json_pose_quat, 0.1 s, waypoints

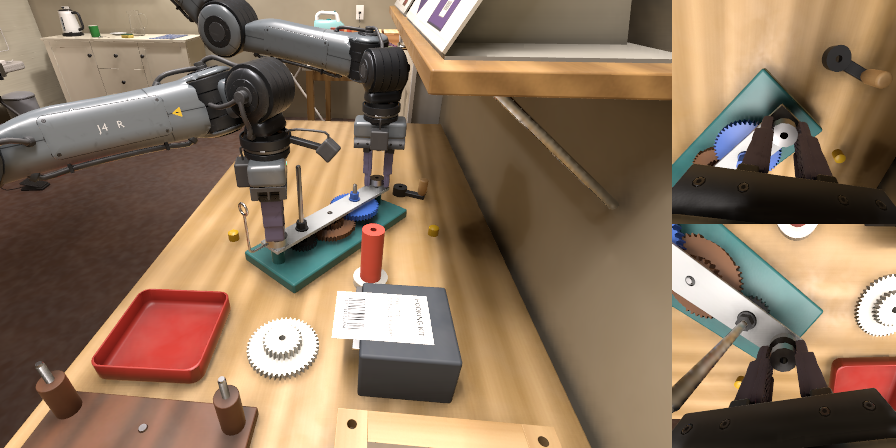R 419 -104 90, 0 0 -100, 20 -98 0, 29. L 580 107 79, 1 0 -100, 100 -3 1, 27. Base. Camera 560 -580 409, -8 84 -54, 100 9 0
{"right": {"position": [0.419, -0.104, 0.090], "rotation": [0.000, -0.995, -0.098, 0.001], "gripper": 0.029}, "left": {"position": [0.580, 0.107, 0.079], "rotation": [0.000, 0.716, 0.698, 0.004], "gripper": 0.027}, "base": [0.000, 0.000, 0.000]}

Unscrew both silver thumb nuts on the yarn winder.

{"right": {"position": [0.420, -0.104, 0.090], "rotation": [0.000, -0.913, -0.408, 0.002], "gripper": 0.018}, "left": {"position": [0.580, 0.107, 0.078], "rotation": [0.001, 0.455, 0.890, 0.003], "gripper": 0.018}, "base": [0.000, 0.000, 0.001]}
